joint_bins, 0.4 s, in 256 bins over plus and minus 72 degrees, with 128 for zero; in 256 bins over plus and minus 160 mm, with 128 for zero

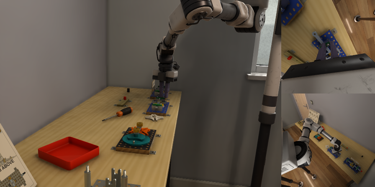R joints -73 98 118 130 103 64 36, 574 83 57, 0 1 -100, -100 8 0, 15. Torso joints 621. Base. Camera 108 1233 350, 45 -87 -23, -89 -46 3

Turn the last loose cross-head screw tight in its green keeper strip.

124 119 123 128 131 137 46 34 128 128 128 128
